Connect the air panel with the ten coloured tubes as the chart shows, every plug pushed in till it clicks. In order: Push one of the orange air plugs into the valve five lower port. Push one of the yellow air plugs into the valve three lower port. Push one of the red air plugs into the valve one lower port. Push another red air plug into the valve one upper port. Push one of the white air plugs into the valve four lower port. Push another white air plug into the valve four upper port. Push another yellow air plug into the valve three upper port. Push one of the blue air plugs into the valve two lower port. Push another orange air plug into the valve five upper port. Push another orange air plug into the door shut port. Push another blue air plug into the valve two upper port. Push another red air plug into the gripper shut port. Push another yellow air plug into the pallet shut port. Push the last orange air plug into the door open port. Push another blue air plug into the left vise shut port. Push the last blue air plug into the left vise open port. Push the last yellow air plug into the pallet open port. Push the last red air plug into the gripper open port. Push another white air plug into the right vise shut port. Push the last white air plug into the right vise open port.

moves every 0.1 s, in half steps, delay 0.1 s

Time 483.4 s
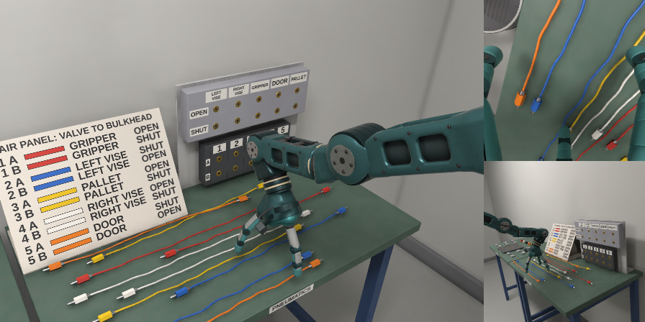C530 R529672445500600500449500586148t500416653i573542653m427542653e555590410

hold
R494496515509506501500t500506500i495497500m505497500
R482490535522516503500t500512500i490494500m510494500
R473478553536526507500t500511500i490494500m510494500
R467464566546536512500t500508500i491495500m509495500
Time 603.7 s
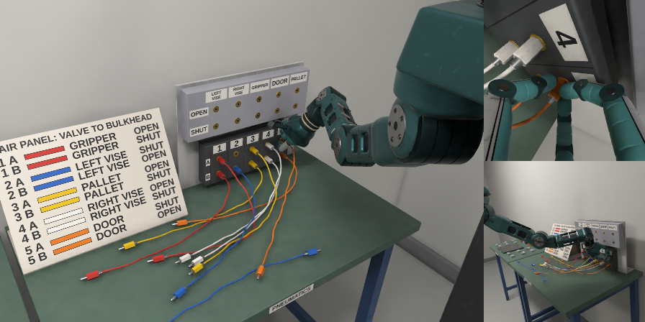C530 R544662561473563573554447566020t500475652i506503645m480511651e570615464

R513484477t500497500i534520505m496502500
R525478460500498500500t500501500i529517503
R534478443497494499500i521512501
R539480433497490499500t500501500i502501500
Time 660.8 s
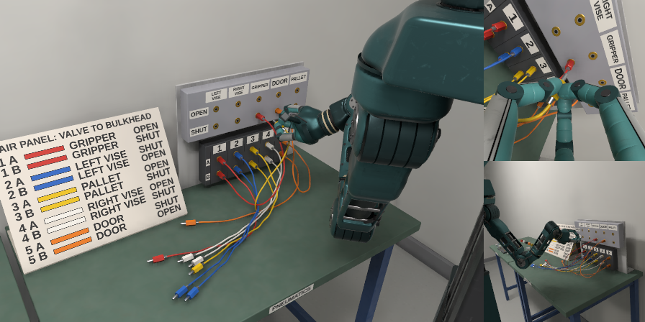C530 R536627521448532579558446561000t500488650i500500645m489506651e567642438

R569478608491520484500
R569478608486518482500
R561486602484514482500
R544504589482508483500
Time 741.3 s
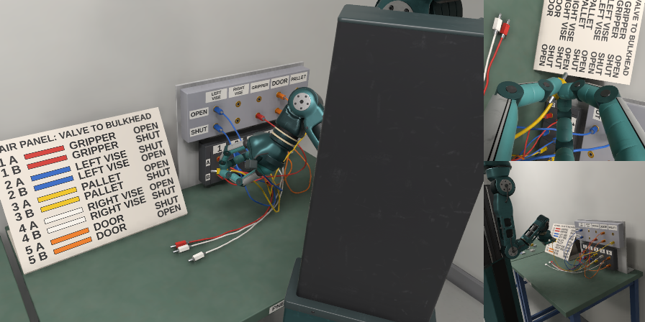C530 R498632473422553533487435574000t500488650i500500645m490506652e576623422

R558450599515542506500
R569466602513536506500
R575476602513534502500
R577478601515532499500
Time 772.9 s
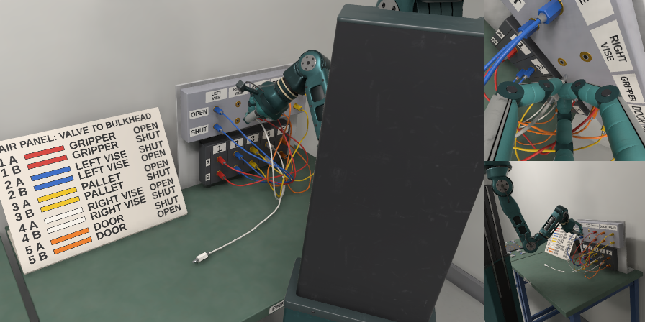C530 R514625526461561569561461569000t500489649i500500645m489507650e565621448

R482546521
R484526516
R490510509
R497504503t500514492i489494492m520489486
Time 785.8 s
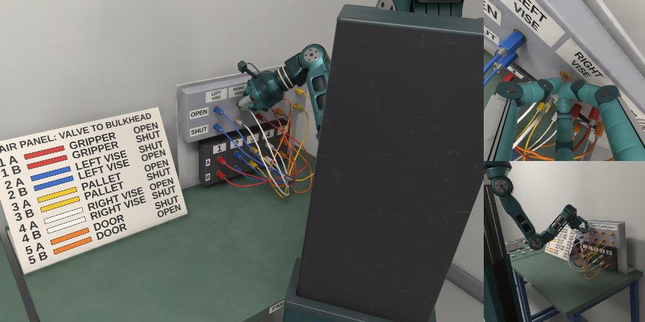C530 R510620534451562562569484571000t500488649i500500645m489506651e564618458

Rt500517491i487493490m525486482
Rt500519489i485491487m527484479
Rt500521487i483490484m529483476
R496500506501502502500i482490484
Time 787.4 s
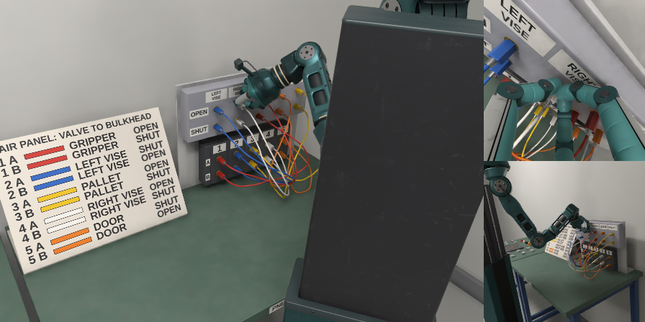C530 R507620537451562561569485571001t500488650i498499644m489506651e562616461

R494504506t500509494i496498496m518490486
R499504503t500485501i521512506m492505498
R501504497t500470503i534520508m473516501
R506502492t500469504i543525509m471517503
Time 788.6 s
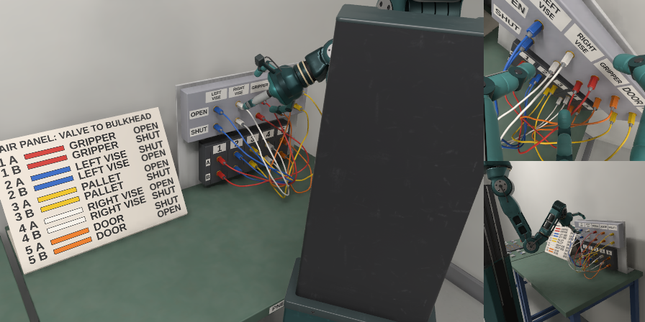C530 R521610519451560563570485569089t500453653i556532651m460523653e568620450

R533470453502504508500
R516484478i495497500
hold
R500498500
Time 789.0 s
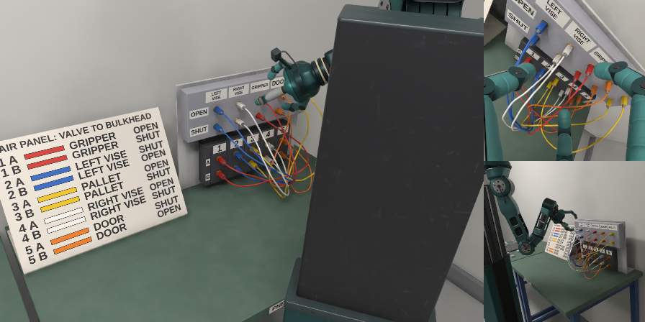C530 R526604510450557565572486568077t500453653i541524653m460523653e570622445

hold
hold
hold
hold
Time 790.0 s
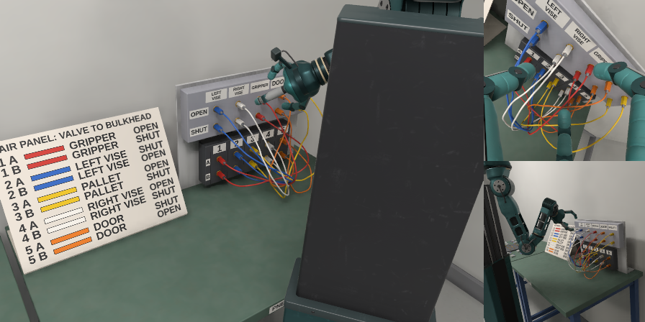C530 R526604510450557565572486568077t500453653i541523652m460523653e570622446

done
